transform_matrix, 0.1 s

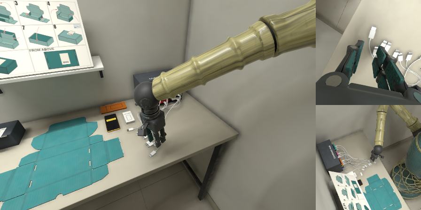R 547 21 84, 13 -12 -99, 68 73 0, 32. Base. Camera 138 2 532, 83 3 -56, 3 -100 0
matrix: -0.722 0.680 0.126 0.547 0.670 0.733 -0.118 0.021 -0.172 -0.001 -0.985 0.084; gripper: 0.032
base: 0.000 0.000 0.000

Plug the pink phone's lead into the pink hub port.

matrix: -0.744 0.657 0.120 0.546 0.647 0.754 -0.113 0.022 -0.165 -0.006 -0.986 0.054
